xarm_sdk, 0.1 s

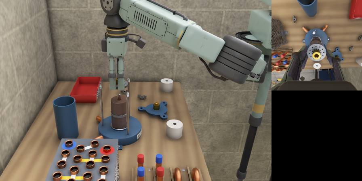R 675 129 197, 0 0 -100, -1 -100 0, 58. Base. Camera 564 933 568, 6 -89 -45, -100 -7 0
arm.set_servo_cartesian([675.3, 129.2, 196.9, -180.0, 0.0, -0.7])
arm.set_gripper_position(409)
base.move(0.0, 0.0, 0.0)

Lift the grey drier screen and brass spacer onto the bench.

arm.set_servo_cartesian([677.9, 100.9, 216.9, -179.9, 0.0, -0.9])
arm.set_gripper_position(326)
base.move(-0.1, -0.2, 0.0)
